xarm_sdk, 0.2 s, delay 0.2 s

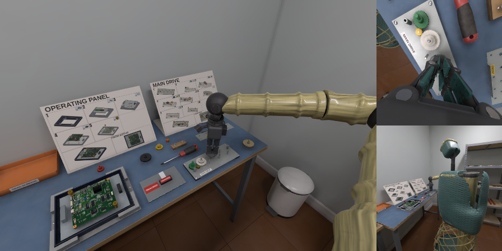R 631 -323 70, 1 0 -100, 89 -45 1, 10. Base. Head -20 35. Camera 133 -30 605, 77 -27 -58, -33 -94 0
arm.set_servo_cartesian([631.0, -323.2, 69.9, 179.7, -0.1, 63.1])
arm.set_gripper_position(76)
base.move(0.0, 0.0, 0.0)
head.move(-19.5, 35.5)

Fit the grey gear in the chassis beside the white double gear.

arm.set_servo_cartesian([630.4, -323.4, 64.7, 179.9, 0.1, 63.1])
arm.set_gripper_position(1)
